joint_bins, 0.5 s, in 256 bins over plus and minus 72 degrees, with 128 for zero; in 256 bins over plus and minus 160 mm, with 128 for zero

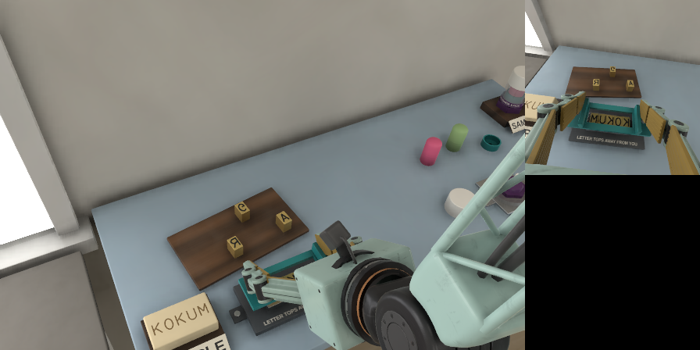R joints -47 43 128 54 -42 -9, 680 433 85, 73 0 -68, -1 -100 0, 116. Torso joints 186. Camera 336 671 717, 60 -32 -73, -45 -89 3

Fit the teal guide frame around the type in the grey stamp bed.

128 130 128 126 127 130 154 128
